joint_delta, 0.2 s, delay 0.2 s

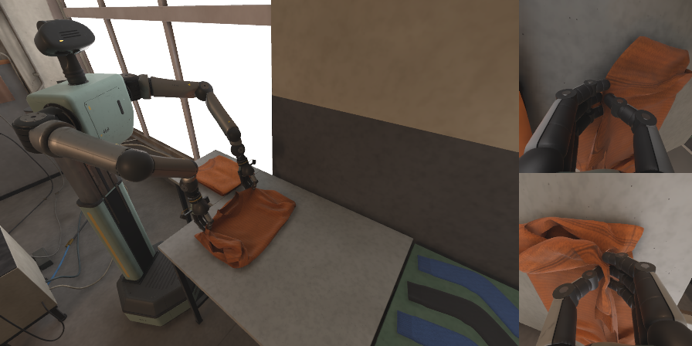R joints 82 12 -124 94 -60 -26 19, 495 -90 57, 25 -12 -96, -86 43 -28, 2, tips 0 -9 144, 23 5 145, 0 10 147, -23 6 146. L joints 81 32 -123 75 -31 -5 -71, 648 214 58, 32 -16 -94, 84 -42 35, 0, tips 0 6 143, 23 -3 144, 0 -12 147, -23 -5 145. Torso joints 876. Base. Camera 901 -808 924, -16 79 -59, 98 17 -4

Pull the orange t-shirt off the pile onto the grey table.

R480494498491512498497498t500504498i500500500m500494498r500500500 L486498495490498507497499t500494497i500499501m500509497r500500500 B500500500
